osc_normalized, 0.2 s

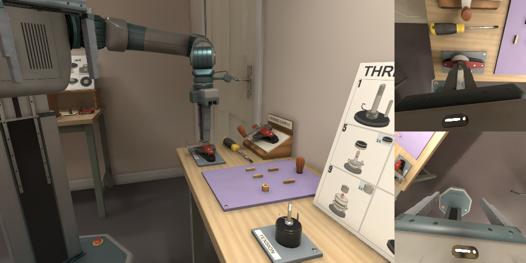R 441 -23 286, 0 0 -100, 0 -100 0, 128. L 464 396 59, 0 0 -100, 89 -45 0, 17. Base. Camera 958 -209 289, -64 73 -26, 76 65 -4

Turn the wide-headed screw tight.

[0.000, 0.000, 0.000, 0.000, 0.000, 0.000, -1.00, 0.000, 0.000, 0.000, -0.001, 0.000, 0.007, 0.99, 0.000, 0.000, 0.000]
